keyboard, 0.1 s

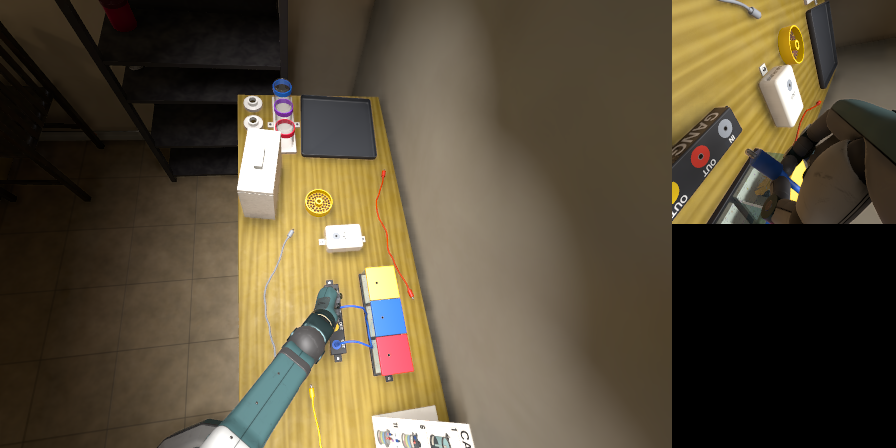R 133 875 132, 55 83 -4, -3 7 100, 0, tips 18 36 106, 19 53 107, 6 45 63. Base. Camera 1818, 13 91 39, 99 -14 0

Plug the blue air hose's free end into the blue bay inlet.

> d13 r12 s2 k1 q2 l3
